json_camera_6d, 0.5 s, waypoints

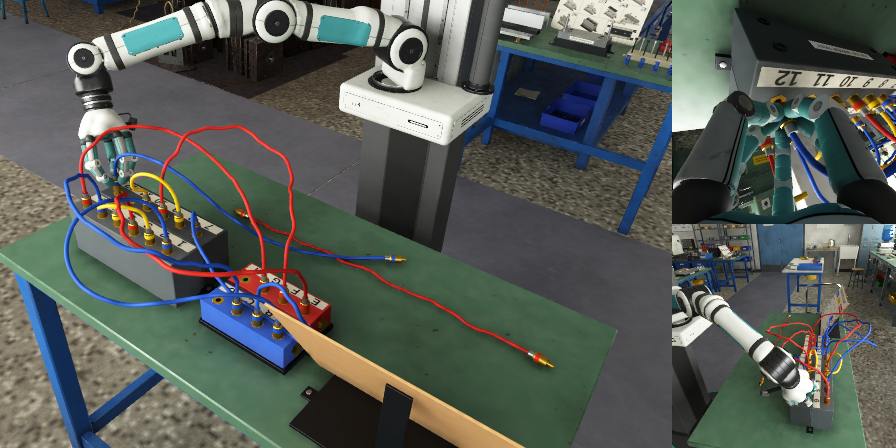R -475 -96 1239, 18 97 14, 28 8 -96, 16, tips 0 -12 143, 13 -6 146, 13 14 145, -11 13 145, -12 -4 145. Base. Camera 798, 6 -82 -57
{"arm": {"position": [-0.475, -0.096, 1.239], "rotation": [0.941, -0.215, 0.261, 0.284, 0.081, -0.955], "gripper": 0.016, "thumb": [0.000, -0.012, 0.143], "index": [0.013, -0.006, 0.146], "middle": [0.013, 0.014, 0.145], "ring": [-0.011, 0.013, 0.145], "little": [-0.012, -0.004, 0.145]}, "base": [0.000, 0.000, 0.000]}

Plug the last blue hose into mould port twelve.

{"arm": {"position": [-0.475, -0.091, 1.242], "rotation": [0.943, -0.209, 0.259, 0.280, 0.078, -0.957], "gripper": 0.013, "thumb": [0.000, 0.008, 0.128], "index": [-0.022, 0.007, 0.114], "middle": [-0.011, -0.015, 0.116], "ring": [0.011, -0.016, 0.116], "little": [0.023, 0.007, 0.114]}, "base": [-0.001, 0.000, 0.000]}
